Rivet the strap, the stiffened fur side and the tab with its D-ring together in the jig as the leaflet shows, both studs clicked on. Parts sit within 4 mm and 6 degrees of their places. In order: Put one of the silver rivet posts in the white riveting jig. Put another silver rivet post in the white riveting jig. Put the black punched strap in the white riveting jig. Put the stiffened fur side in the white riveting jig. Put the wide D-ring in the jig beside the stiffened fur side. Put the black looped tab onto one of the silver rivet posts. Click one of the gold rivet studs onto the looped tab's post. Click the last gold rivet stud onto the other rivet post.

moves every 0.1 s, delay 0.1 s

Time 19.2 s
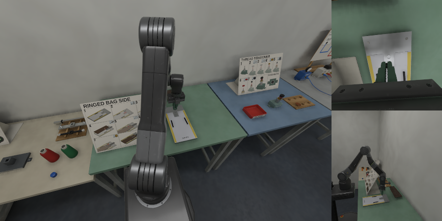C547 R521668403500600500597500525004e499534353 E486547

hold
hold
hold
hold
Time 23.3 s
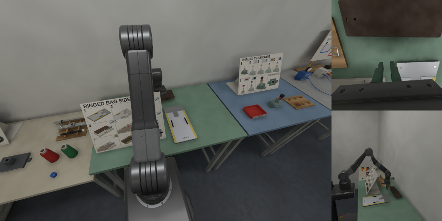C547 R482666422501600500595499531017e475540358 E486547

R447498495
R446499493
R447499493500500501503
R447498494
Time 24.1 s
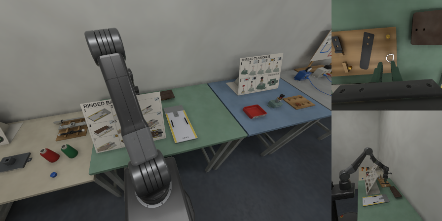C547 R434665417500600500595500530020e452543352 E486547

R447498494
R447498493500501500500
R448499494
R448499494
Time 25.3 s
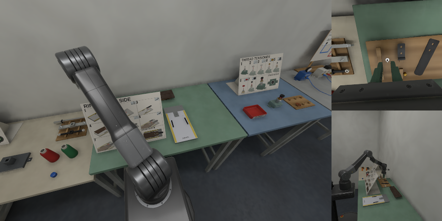C547 R394668412500600500596500529020e431554348 E486547

hold
hold
R502499500
R503499500
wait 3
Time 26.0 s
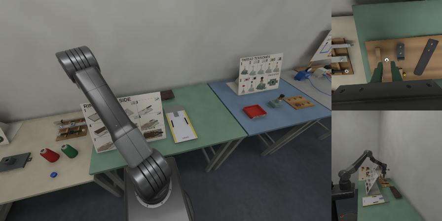C547 R394668412500600500596500529020e431554348 E486547

R501511499
R501521499
R501522499
R501514499
R502506499
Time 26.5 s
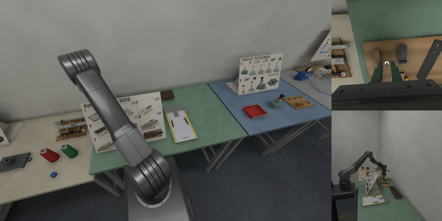C547 R394676412500600500596500529020e429558350 E486547

R502502499
hold
R501499500500500500480
hold
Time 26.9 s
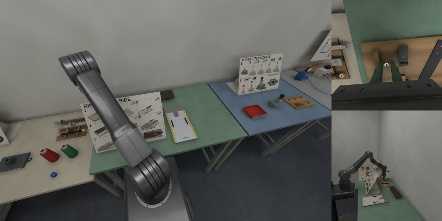C547 R394677412500600500596500529020e429559350 E486547

R501499499
hold
hold
hold
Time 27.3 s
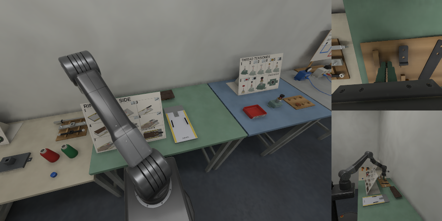C547 R394677412500600500596500529004e429558350 E486547

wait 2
R502484500
R505471500
R518471501
R532482502
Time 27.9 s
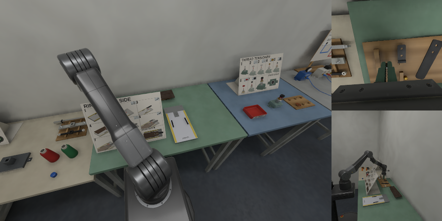C547 R397668413500600501596500529004e433553349 E486547

R545491504
R553496504
R557498504500499500500
R557498505
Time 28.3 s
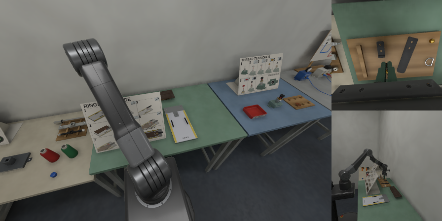C547 R415666415500600500596500529004e444546350 E486547

R557499505
R556499505
R556498504
R556498505500499500500
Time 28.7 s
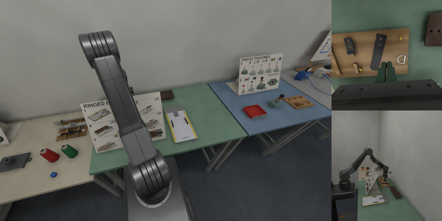C547 R439666417500600500595500530004e456542353 E486547

R556499505
R556499505
R556498504500499499500
R556498504
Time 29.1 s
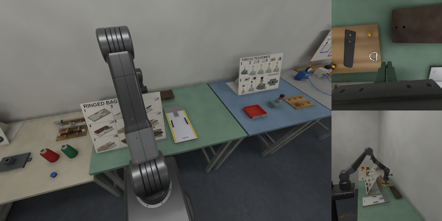C547 R463666420499600500595501531004e468540356 E486547

R556499504
R555499502
R554499498
R552498493
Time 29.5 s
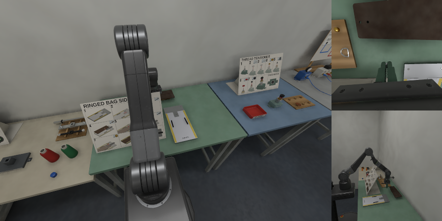C547 R486665422500600500595500532004e481540358 E486547

R550498486
R548498479500501500500
R547498473500502500500
R543499470500502499500
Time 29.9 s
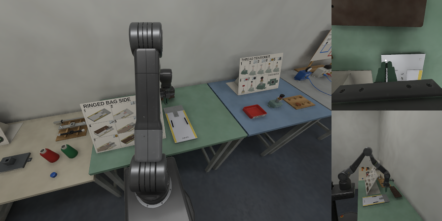C547 R508665416499600500595501531004e493537356 E486547

R532505475
R520510484500501499500
R509509492
R503503497
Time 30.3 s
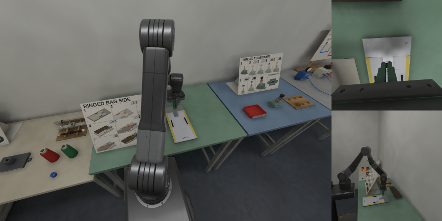C547 R520668407500600500596500529004e498536355 E486547

R500500499
hold
R499499499
hold
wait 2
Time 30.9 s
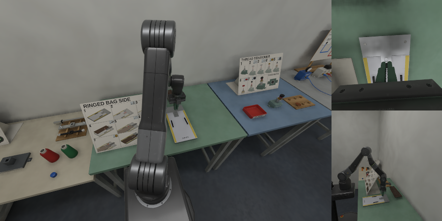C547 R520668407500600500596500529004e498536355 E486547

R499499499
R498499498
hold
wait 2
R499511500
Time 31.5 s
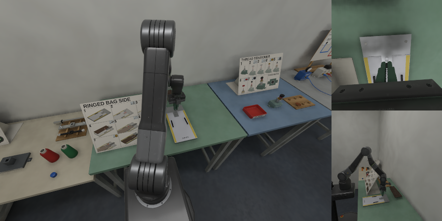C547 R520668407500600500596500529004e498536355 E486547

R499521500
R500520499
R500511499
R500506498
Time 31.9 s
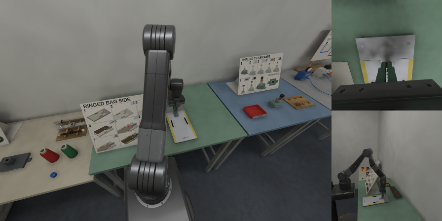C547 R520676407500600500596500529004e498540359 E486547

R499505499
hold
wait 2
R500500499500500500510
hold
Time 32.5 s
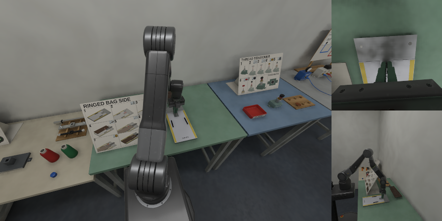C547 R520677407500600500596500529004e498541360 E486547

hold
hold
hold
hold
R499485499
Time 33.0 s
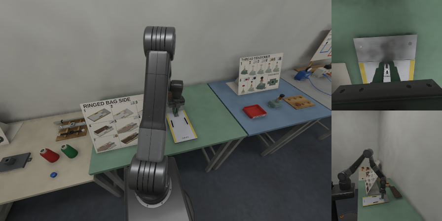C547 R520677407500600500596500529014e498541360 E486547

R496472501501500500503
R488472506
R478481513500500500508
R467490521
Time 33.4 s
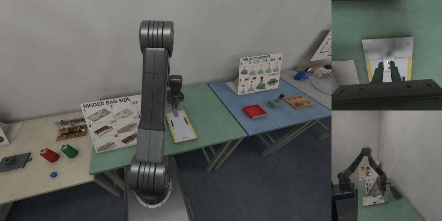C547 R515667410500600501596500529022e495536356 E486547

R459496525500500500505
R454500524500501500500
R453500520500502501503
R452499514500503501500
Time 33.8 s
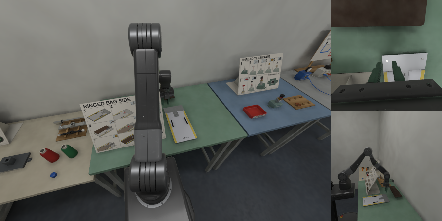C547 R497667420500600500596500527030e485539359 E486547

R451499509500504500500
R450500503500505500500
R449500499500506500505
R448500496501507501500
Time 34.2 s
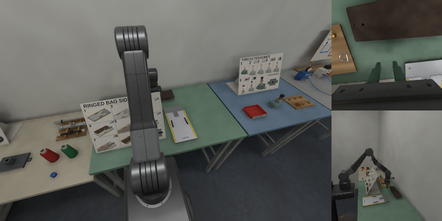C547 R475667422501600500598500520035e473541358 E486547

R447500495501507501500
R448499495500507500500
R448500495500507500504
R448500495500507501500
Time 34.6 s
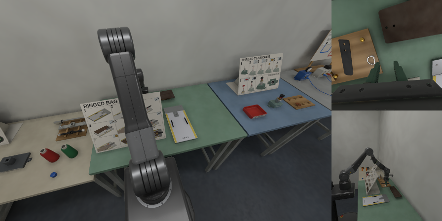C547 R453667420501600500600499510039e461542356 E486547

R448500494500507501500
R448500494500507500500
R451501495500507500503
R463507496500505501500
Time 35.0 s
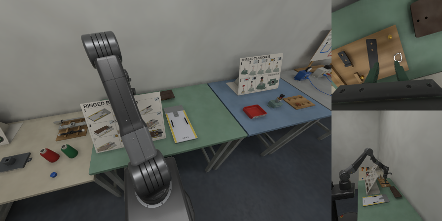C547 R429668418501600500600499498042e450545353 E486547

R478512497500503501500
R491509498
R498503499
hold
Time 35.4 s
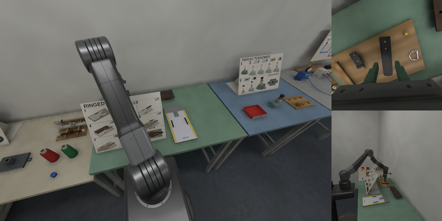C547 R425671417500600500600500496042e446548354 E486547

hold
hold
hold
R502499500
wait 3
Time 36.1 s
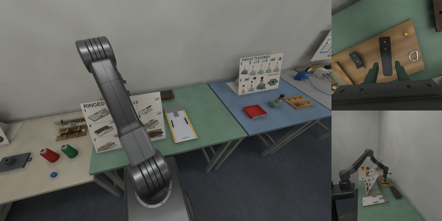C547 R425671417500600500600500496042e446548354 E486547

R500512499
R500523499
R500521499
R501511499
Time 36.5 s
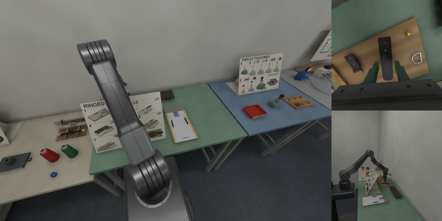C547 R425678417500600500600500496042e444552356 E486547

R501504499
R501502499
hold
R501500499500500500460
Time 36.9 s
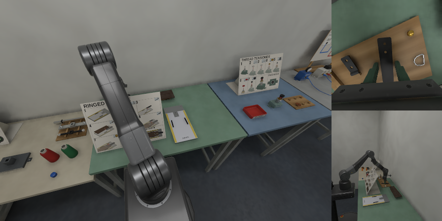C547 R425680417500600500600500496042e444553357 E486547

R501500499500500500460
R501500499500500500460
R501500499500500500464
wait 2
R501486500
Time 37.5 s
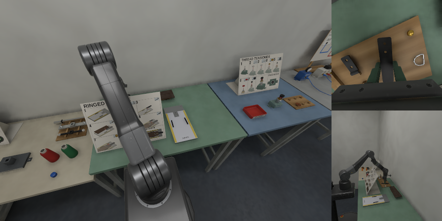C547 R425679417500600500600500496031e444553357 E486547

R502472500500501500500
R507468499500506500500
R515475498500513500500
R527484498500523500500
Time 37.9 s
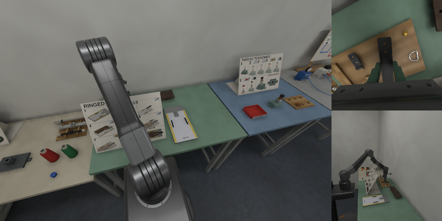C547 R427669417500600500600500490031e448546353 E486547

R538492498500531500500
R544497498500537500500
R545498498500539500500
R546499497500539500500
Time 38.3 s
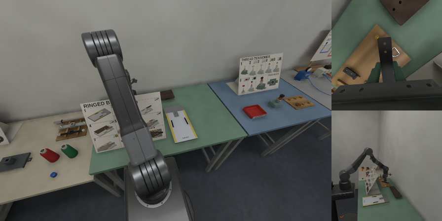C547 R442666417500600500584500445031e457541353 E486547

R546499497500540500500
R546499497500540500500
R546499498500540499500
R546499498500539499500
